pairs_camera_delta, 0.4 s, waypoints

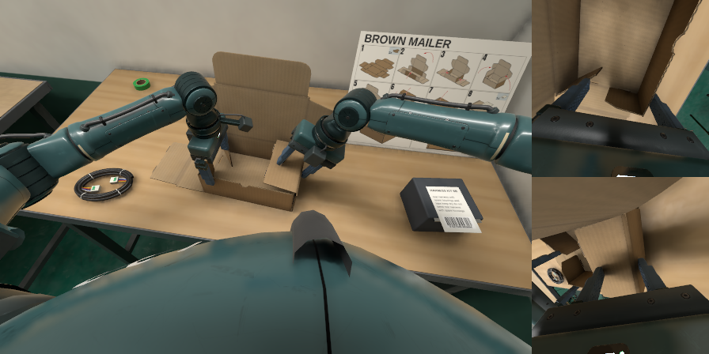R 68 -26 593, -43 44 79, 87 44 23, 61. L -123 -37 617, 2 55 84, -23 82 -53, 102. Base. Head 9 54. Camera 554, 0 -59 -81

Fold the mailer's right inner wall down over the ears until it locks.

R: position x=-8 y=+4 z=+12 rotation rx=-2.9 ry=+7.6 rz=-5.6 grip=-1 | L: position x=-2 y=+11 z=+9 rotation rx=-3.6 ry=-1.1 rz=+0.7 grip=-1 | base forward=+0 left=+0 turn_left=+0.0 | head pan=+0.9 tilt=-0.7
